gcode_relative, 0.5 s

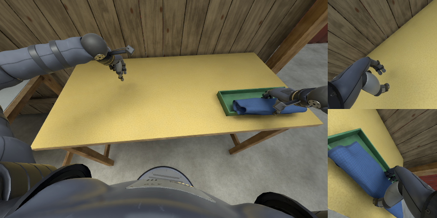R 511 -462 863, 7 -30 -95, 97 23 0, 65, tips 16 6 124, 21 86 125, 4 86 125, -13 85 122, -27 82 109. L 559 276 933, 0 0 -100, -98 -21 0, 34, tips 15 -22 124, 23 -72 125, 6 -71 125, -10 -40 66, -22 -39 60. Base. Camera 122 9 1314, 56 7 -83, 13 -99 0

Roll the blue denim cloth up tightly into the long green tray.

T1 G91 G1 X49.6 Y10.9 Z-18.5 A-0.4 B0.4 C-0.1 S50.2
T2 G91 G1 X0.0 Y0.0 Z0.0 A0.0 B0.0 C0.0 S34.4
